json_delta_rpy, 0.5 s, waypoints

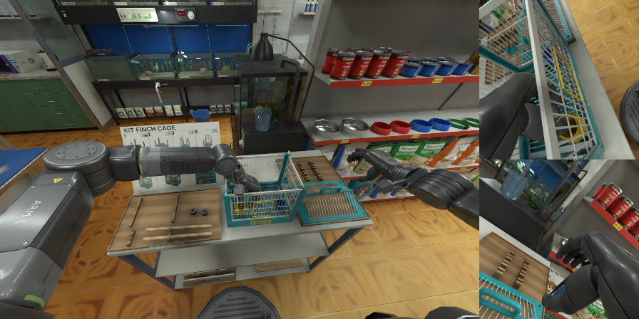R 435 -459 209, 47 1 -88, 88 3 47, 60, tips 15 9 124, 21 84 126, 4 84 126, -12 84 122, -28 87 109. L 389 -61 108, -14 18 -97, -21 96 21, 10, tips 15 -34 124, 24 -59 125, 6 -59 125, -10 -41 63, -22 -40 57. Base. Head -5 43. Camera 74 -10 628, 73 -6 -68, -9 -100 0

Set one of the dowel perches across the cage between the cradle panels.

{"right": {"position": {"x": 0.1, "y": -0.1, "z": -0.1}, "grip": 0.62, "thumb": {"thumb_x": 0.2, "thumb_y": 0.4, "thumb_z": 0.0}, "index": {"index_x": 0.0, "index_y": 0.2, "index_z": 0.0}, "middle": {"middle_x": 0.0, "middle_y": 0.2, "middle_z": 0.0}, "ring": {"ring_x": 0.0, "ring_y": 0.2, "ring_z": 0.0}, "little": {"little_x": 0.1, "little_y": 0.0, "little_z": 0.0}}, "left": {"position": {"x": 4.4, "y": 2.6, "z": 100.7}, "thumb": {"thumb_x": 0.2, "thumb_y": 0.0, "thumb_z": 0.0}, "index": {"index_x": 0.0, "index_y": 0.4, "index_z": 0.0}, "middle": {"middle_x": 0.5, "middle_y": 0.0, "middle_z": 0.0}, "ring": {"ring_x": 0.0, "ring_y": 1.0, "ring_z": 3.1}, "little": {"little_x": 1.0, "little_y": 1.1, "little_z": 2.2}}, "head": {"pan": 0.0, "tilt": -0.1}}
